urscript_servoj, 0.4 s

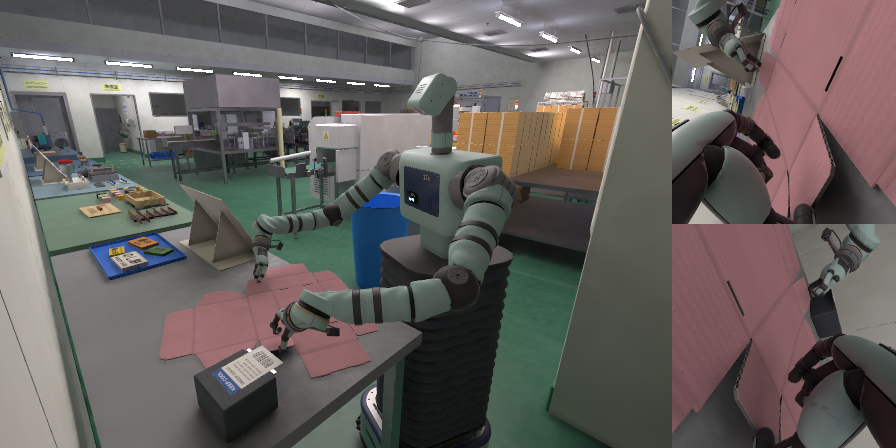R joints 43 27 -18 64 100 -75 -70, 602 -158 24, 42 16 -89, -1 99 17, 31, tips 14 8 91, 13 68 91, 5 37 62. L joints 49 42 -44 66 117 -55 -75, 600 171 25, 43 -15 -89, -1 99 -17, 31, tips 14 -8 91, 13 -67 91, 5 -37 63. Torso joints 292. Base. Camera 701 859 545, -34 -89 -31, -93 36 -1
servoj([0.7500, 0.4752, -0.3127, 1.1195, 1.7372, -1.3051, -1.2175]) # right
rq_move(156) # right
set_thumb([0.014, 0.008, 0.091]) # right
set_index([0.013, 0.068, 0.091]) # right
set_middle([0.005, 0.037, 0.062]) # right
servoj([0.8563, 0.7247, -0.7623, 1.1591, 2.0407, -0.9645, -1.3135]) # left
rq_move(156) # left
set_thumb([0.014, -0.008, 0.091]) # left
set_index([0.013, -0.067, 0.091]) # left
set_middle([0.005, -0.037, 0.063]) # left
set_torso([0.292])
set_base([0.000, 0.000, 0.0000])

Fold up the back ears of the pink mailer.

servoj([0.7998, 0.4592, -0.3543, 1.2139, 1.6962, -1.3007, -1.0533]) # right
rq_move(169) # right
set_thumb([0.014, 0.012, 0.089]) # right
servoj([0.9513, 0.7336, -0.8423, 1.2454, 1.9949, -0.9151, -1.1450]) # left
rq_move(171) # left
set_thumb([0.013, -0.013, 0.089]) # left
set_base([0.000, 0.000, -0.0001])
